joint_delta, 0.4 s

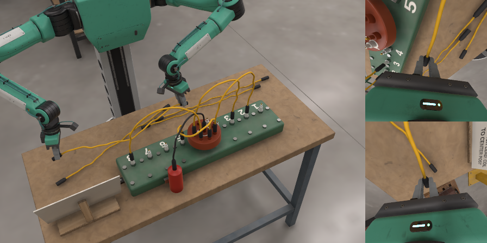R joints 95 72 -111 108 74 -72 -35, 548 -459 121, 16 -14 -98, 95 -25 19, 15. L joints 99 27 -112 108 83 -79 8, 549 111 150, 13 16 -98, -94 -28 -17, 15. Torso joints 726. Base. Camera 1676 -382 1320, -63 27 -72, 44 89 -5

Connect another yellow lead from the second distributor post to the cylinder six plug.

R481500554533547637656485 L507685546577428625546485 T502 B500500500
